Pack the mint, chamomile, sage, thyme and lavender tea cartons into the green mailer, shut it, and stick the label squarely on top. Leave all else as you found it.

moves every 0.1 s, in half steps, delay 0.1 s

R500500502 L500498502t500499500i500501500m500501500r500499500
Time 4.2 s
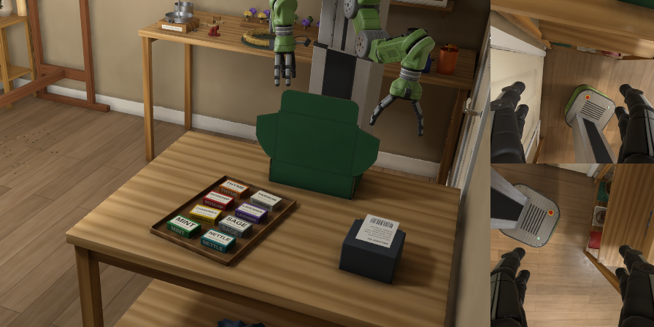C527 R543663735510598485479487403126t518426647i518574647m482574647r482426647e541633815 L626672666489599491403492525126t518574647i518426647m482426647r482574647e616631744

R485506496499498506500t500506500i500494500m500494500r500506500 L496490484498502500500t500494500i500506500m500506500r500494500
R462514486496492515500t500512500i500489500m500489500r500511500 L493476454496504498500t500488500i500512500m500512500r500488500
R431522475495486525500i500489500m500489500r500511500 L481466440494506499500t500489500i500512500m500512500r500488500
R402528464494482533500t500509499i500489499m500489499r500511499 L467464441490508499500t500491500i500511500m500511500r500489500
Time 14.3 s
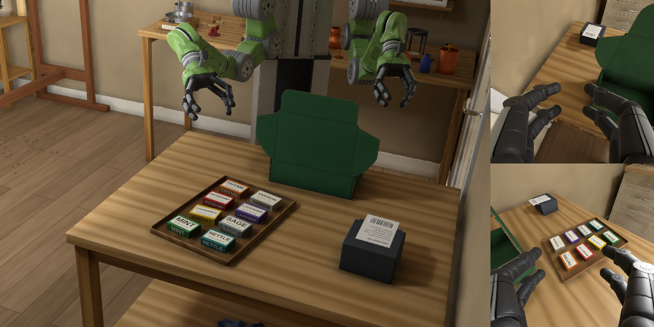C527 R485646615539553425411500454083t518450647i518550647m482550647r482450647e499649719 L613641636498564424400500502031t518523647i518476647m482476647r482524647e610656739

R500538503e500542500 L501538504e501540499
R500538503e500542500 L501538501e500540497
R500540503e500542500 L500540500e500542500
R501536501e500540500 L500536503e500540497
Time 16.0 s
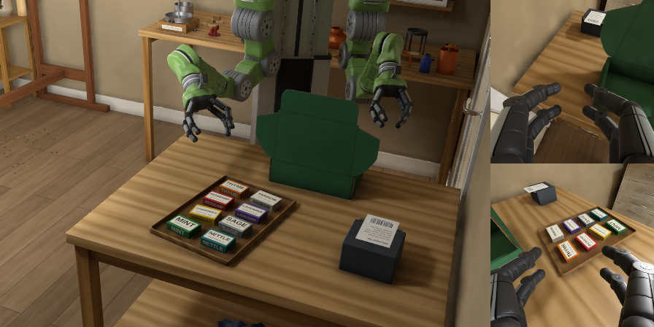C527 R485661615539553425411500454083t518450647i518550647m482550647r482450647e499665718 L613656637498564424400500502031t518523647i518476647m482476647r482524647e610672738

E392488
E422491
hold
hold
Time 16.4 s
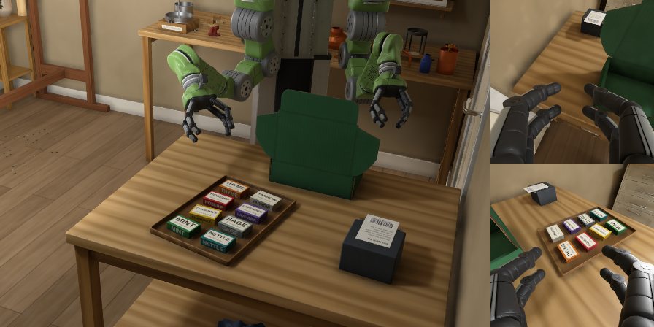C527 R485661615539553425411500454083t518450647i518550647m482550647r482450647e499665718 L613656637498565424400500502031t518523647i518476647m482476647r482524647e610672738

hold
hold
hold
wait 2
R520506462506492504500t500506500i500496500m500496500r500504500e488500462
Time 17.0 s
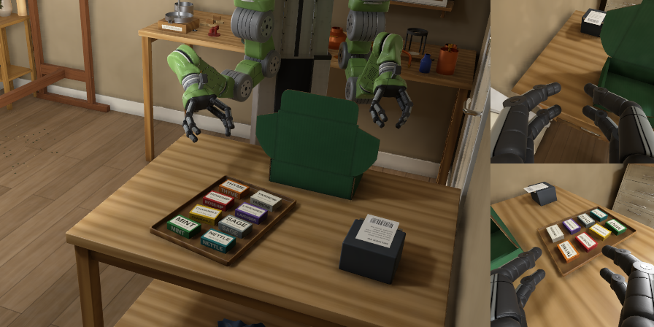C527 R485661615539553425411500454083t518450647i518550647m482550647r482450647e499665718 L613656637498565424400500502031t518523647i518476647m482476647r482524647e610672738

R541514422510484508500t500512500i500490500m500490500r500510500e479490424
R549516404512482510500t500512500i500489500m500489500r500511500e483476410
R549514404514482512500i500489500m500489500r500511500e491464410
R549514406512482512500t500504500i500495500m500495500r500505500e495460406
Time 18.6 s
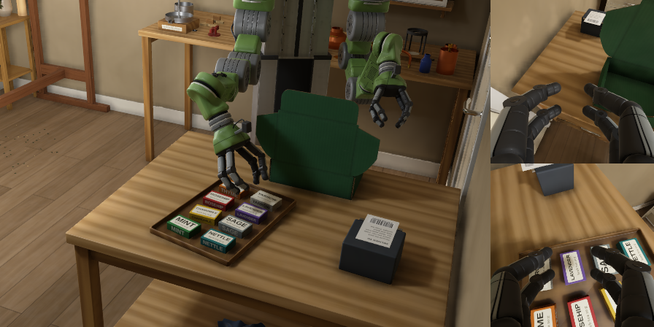C527 R512672564547576456432500427053t518465647i518535646m482535646r482465646e497638666 L613656637498564424400500502031t518523647i518476647m482476647r482524647e610672738

R510542492
R512564490
R510556494
R504538500
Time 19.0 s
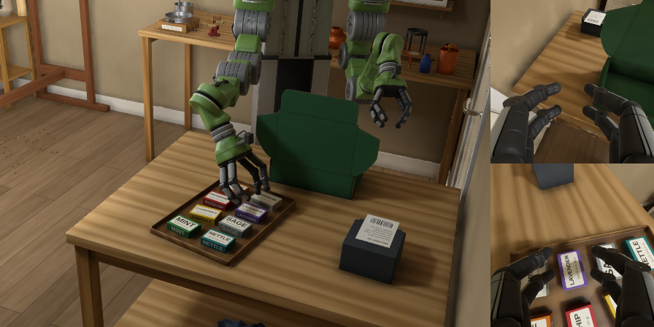C527 R513680562547577457432500427054t518465647i518535646m482535646r482465646e498641665 L613656637498564424400500502031t518523647i518476647m482476647r482524647e610672738

R502530502
R500524504
hold
R500500502
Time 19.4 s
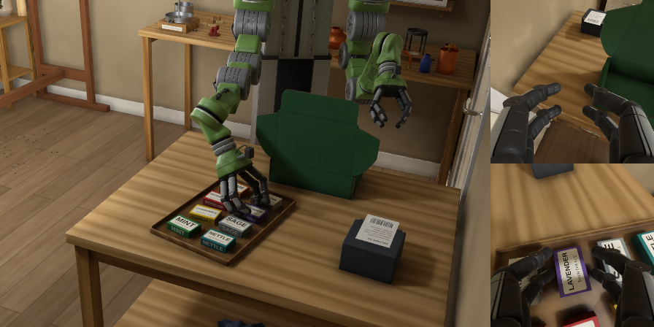C527 R514688562547577456432500427054t518465647i518535646m482535646r482465646e498644665 L613656637498564424400500502031t518523647i518476647m482476647r482524647e610672738

Rt500502500i500498500m500498500r500502500
Rt500505500i500495500m500495500r500505500
Rt500505500
Rt500505500i500495500m500495500r500505500
hold
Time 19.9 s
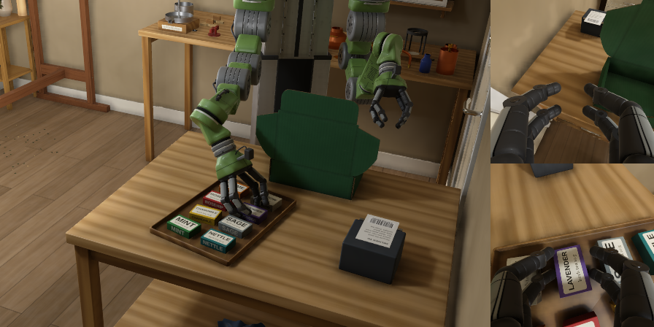C527 R514688562547577456432500427046t518469647i518531647m482531647r482468647e498644665 L613656636498565424400500502031t518523647i518476647m482476647r482524647e610672738

Rt500505498i500493498m500492498r500508498
R502496502t500508498i500488497m500487497r500513497
R502470504t500507498i500489497m500487497r500513497
R500436504t500497501i500503501m500498500r500502500
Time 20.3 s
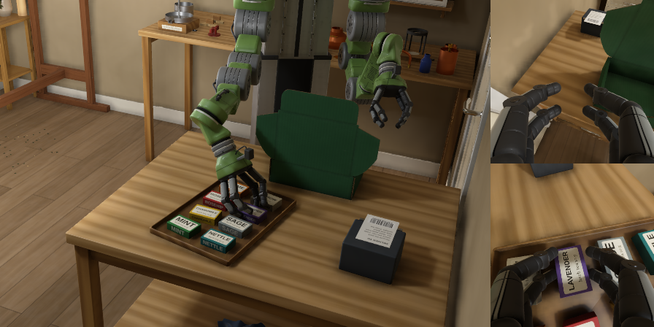C527 R514688562547577456432500427034t518475645i518524645m482529646r482470646e498644665 L613656636498565424400500502031t518523647i518476647m482476647r482524647e610672738

R494426520500502500500
R486438542500504500500m500498501
R475458570500506500500i500504501r500503500e493530552
R467472592500506500500m500496500r500504500e493546568
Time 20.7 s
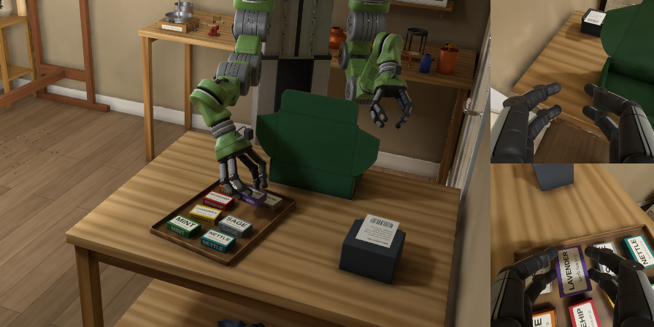C527 R512675566546577455431499428037t518472646i518526646m482530647r482470647e498641669 L613657636498565424400500502031t518523647i518476647m482476647r482524647e610672738

R463482606502508500500
R463482608502508498500m500495499r500505500
R461482608502508498500
R461484606502508500500r500506499
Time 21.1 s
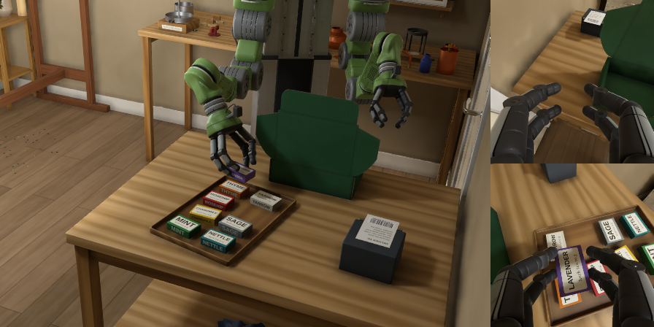C527 R504670587543576452426499433039t518472646i518528646m482530647r482470647e497651686 L613656637498565424400500502031t518523647i518476647m482476647r482524647e610672738

R473486604502506500500m500494498
R489486602502504500500
R513490598502504500500r500507498
R535494596m500494499
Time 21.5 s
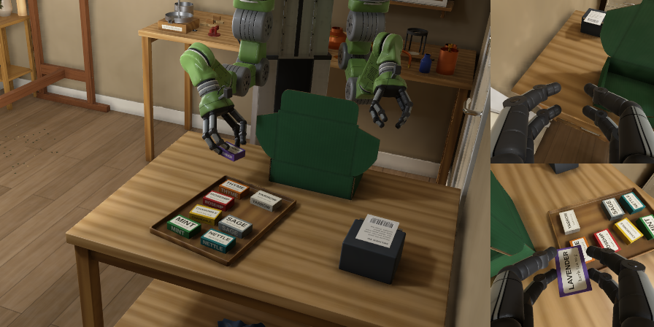C527 R498666609540576449422499437040t518472646i518528646m482529647r482470647e498655704 L613656637498565424400500502031t518523647i518476647m482476647r482524647e610672737

R557498589502496500500m500493499
R571500577504490498500r500507498
R581502561504484498500r500508498
R588502545502476500500m500492498
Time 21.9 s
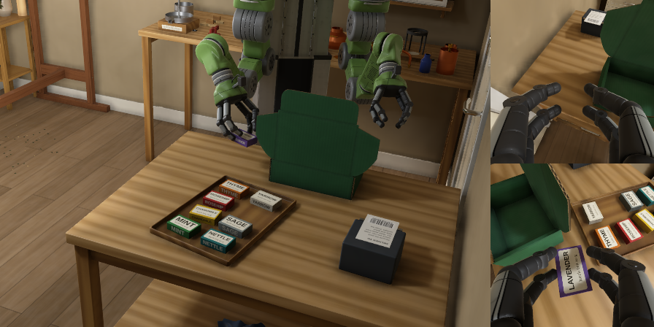C527 R511665629541576450424499435040t518472646i518528646m482530647r482471647e506663720 L613656637498565424400500502031t518523647i518476647m482476647r482524647e611672737

R594502529502468500500
R596500517502464498500m500491498r500508498
R594500503502466498500
R590500491500472498500r500509498
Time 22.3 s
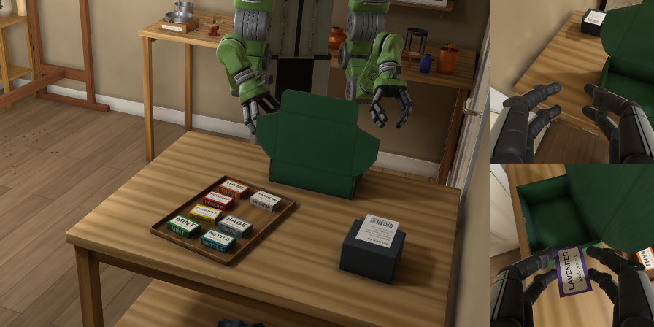C527 R529666634550577460438499422040t518472646i518528646m482529647r482471647e509664720 L613656637498565424400500502031t518523647i518476647m482476647r482524647e610672737

R584502477500480498500m500491498
R580502467500484500500
R578502461500488500500m500490498r500510498
R576502459498490498500
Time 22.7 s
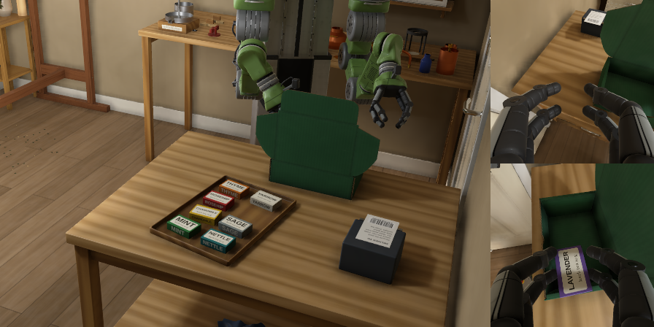C527 R548666630556577469452500412040t518472646i518528646m482529646r482471647e512662712 L613656637498564424400500502031t518523647i518476647m482476647r482524647e610672737

R576502457498490498500
R576502457498490498500m500489498
R576502455498490500500
R574502457498490500500r500511497
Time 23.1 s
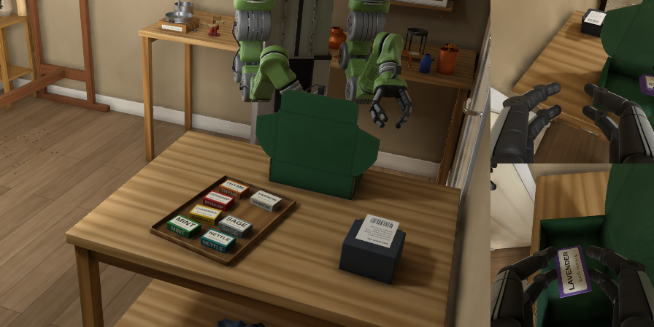C527 R566667619559577475460500408040t518472646i518528646m482529647r482471647e519659698 L613656637499564424400500502031t518523647i518476647m482476647r482524647e610672737

R550500473
R518500490m500489498
R502498500m500488498r500512498
hold
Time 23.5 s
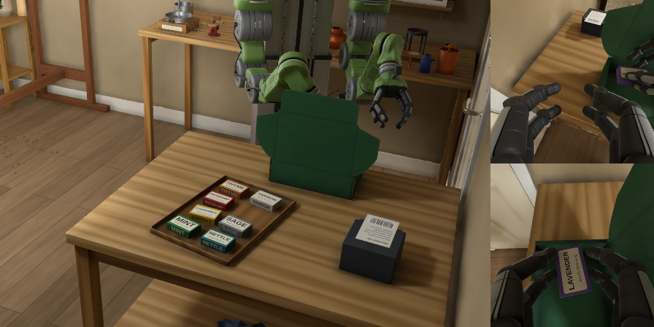C527 R575667613559577477464500407040t518472646i518528646m482529647r482471646e522657694 L613657636498565424400500502031t518523647i518476647m482476647r482524647e610672738

hold
Rm500488498
R498500500r500513497
R496500500m500487497
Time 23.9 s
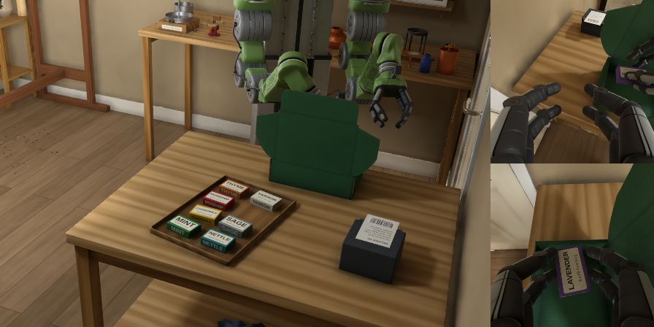C527 R575667614560577476463500407040t518472646i518528646m482529647r482471647e522657694 L613656637498564424400500502031t518523647i518476647m482476647r482524647e610672738

Rm500487497
hold
Rr500514497
Rr500514496
R500512502
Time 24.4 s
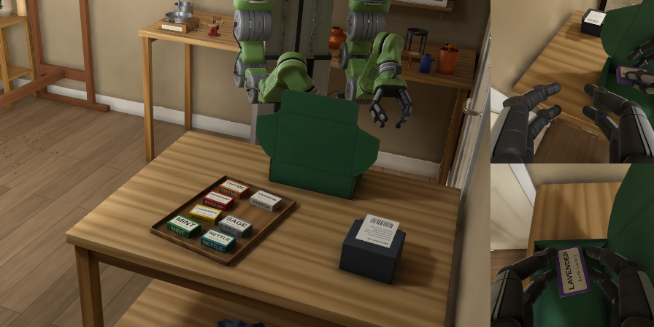C527 R575667613560577476463500407040t518472646i518528646m482529647r482471647e522658694 L613656637498564424400500502031t518523647i518476647m482476647r482524647e610672738

R500544502m500486496
R500570502r500514496
R500578504
R498570502r500515496
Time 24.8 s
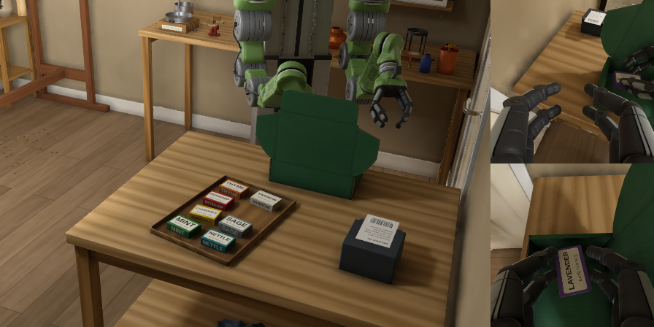C527 R575676613560577476463500407040t518472646i518528646m482529647r482471647e522662696 L613656637498565424400500502031t518523647i518476647m482476647r482524647e610672738

R498552502
R500532502t500495500i500505500m500491497r500510497
R500512502500500500500t500490500i500510500m500497497r500504497
Rm500499498r500502498
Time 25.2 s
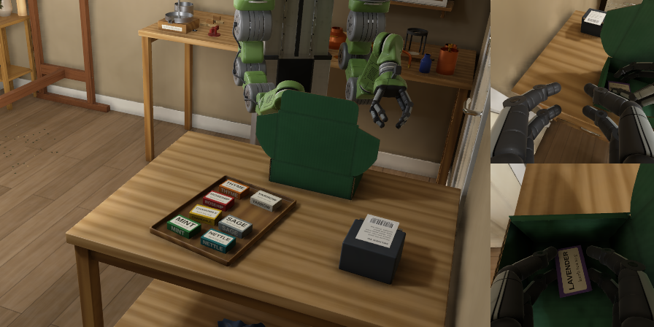C527 R575688613560577476463500407041t518471646i518528646m482529647r482471647e521668699 L613656637498565424400500502031t518523647i518476647m482476647r482524647e610672738

Rm500500498r500500498
Rm500501499r500499499
Rm500502500r500498500
Rm500503500r500497500
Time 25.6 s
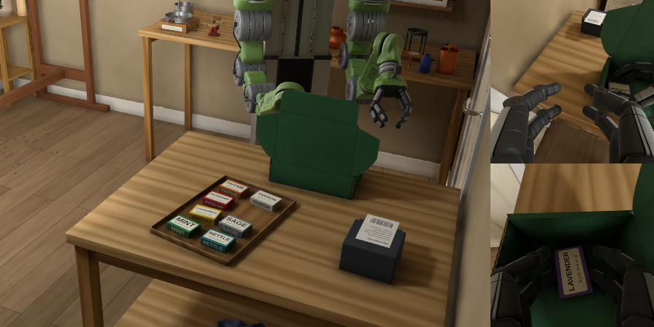C527 R575688613560577476463500407059t518462646i518537646m482531645r482470645e521668699 L613656637498564424400500502031t518523647i518476647m482476647r482524647e610672738

Rm500505501r500495501
R498486504m500505501r500494501
R492450506
R484420508m500503501r500497501
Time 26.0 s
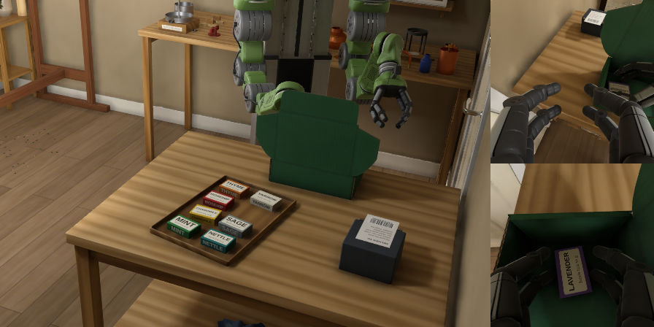C527 R574686614560577476463500407059t518462646i518537646m482536646r482464646e521666698 L613657636498565424400500502031t518523647i518476647m482476647r482524647e610672738

R480412510
R470424518500502498500t500497500i500504500m500504500r500496500
R448446531500506498500m500504500r500497500
R426466545500510498500m500503500e472510538 Le500498498
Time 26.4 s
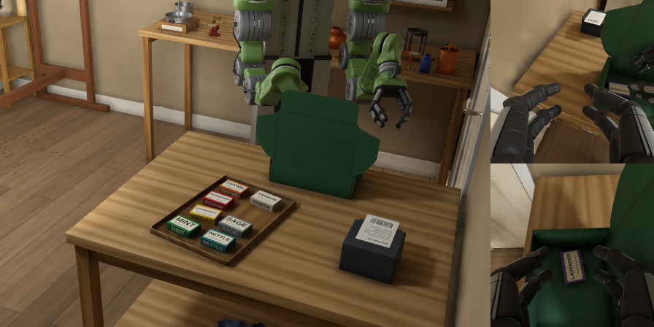C527 R570671616560576476463500407060t518462646i518538646m482538646r482462646e520660698 L613656637498564424400500502031t518523647i518476647m482476647r482524647e610672738

R413480555498512496500
R405488559498512496500
R403490559500512496500
R401494551498512494500
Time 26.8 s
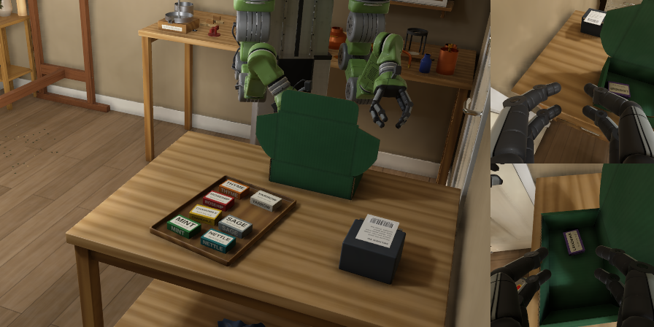C527 R552665626559574469454499411065t518459646i518541646m482541646r482460646e513662709 L613656637498565424400500502031t518523647i518476647m482476647r482524647e610672738

R400498537494510490500
R396502523492506484500
R392508505490502480500
R394510487488500478500
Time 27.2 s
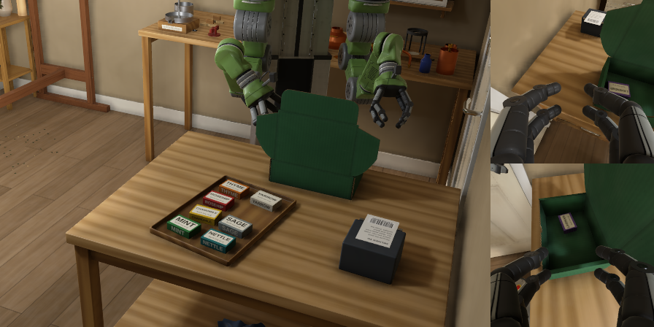C527 R530664635563568461448499415065t518459646i518541646m482541646r482460646e507665720 L613656637498564424400500502031t518523647i518476647m482476647r482524647e611672738

R404508467488500480500
R421506449490500486500
R437502427494500492500
R449500409
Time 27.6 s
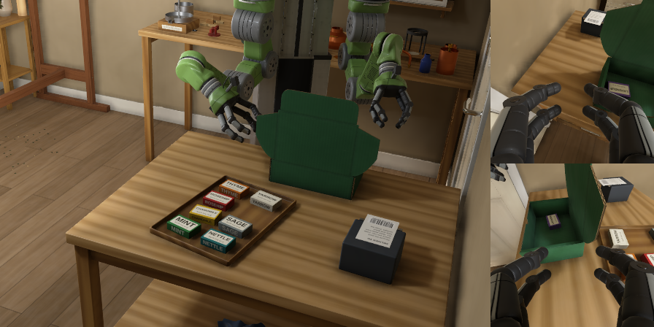C527 R508665626572554457448500414065t518459646i518541646m482541646r482460646e497663711 L613656636498564424400500502031t518523647i518476647m482476647r482524647e611672737

R457500400
R463500398500504502500
R471502398498508502500
R481504398498514502500
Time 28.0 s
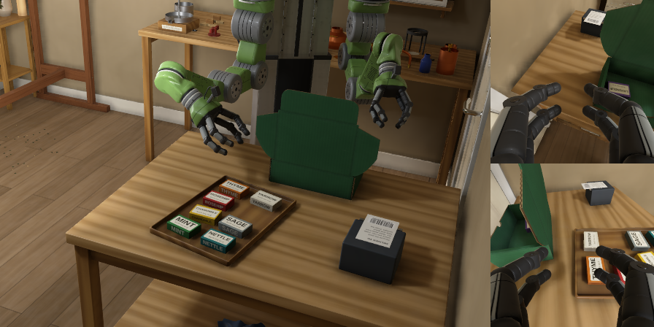C527 R499666604573553457448501414066t518459646i518541646m482541646r482460646e488657693 L613656636498565424400500502031t518523647i518476647m482476647r482524647e610672738

R495506398498520502500
R505508400498526502500
R515512400498530502500
R519514400498532502500
